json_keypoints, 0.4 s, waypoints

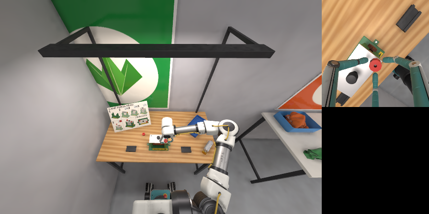R 471 -57 165, 0 0 -100, -99 -11 0, 44, tips 0 -29 200, 25 14 199, -25 14 199. Base. Camera 59 -8 1114, 66 -1 -76, -2 -100 0
{"arm": {"points": [471.3, -57.1, 285.4, 503.3, -53.5, 165.4, 439.2, -60.3, 165.4], "thumb": [0.0, -28.5, 199.7], "index": [24.9, 14.1, 199.4], "middle": [-25.1, 14.2, 199.2]}, "base": [0.0, 0.0, 0.000]}

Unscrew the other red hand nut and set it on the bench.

{"arm": {"points": [470.9, -57.3, 285.3, 488.1, -84.2, 165.2, 453.8, -29.9, 165.3], "thumb": [0.0, -28.4, 199.7], "index": [24.9, 14.2, 199.3], "middle": [-25.4, 14.2, 199.2]}, "base": [0.2, 0.1, 0.000]}
